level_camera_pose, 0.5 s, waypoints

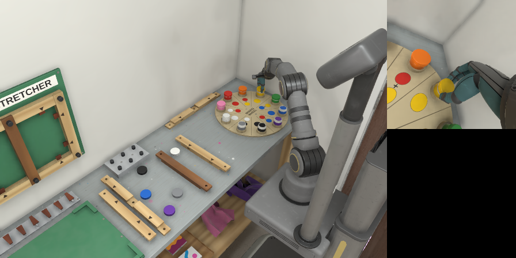R 323 972 1430, 0 100 0, -4 0 100, 34, tips 13 15 105, 18 62 106, 4 62 105. Base. Camera 1019, -1 65 76, 100 1 0
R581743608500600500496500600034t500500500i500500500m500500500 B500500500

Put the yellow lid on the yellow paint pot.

R581744607500600500496500600039t500497500i500503500m500503500
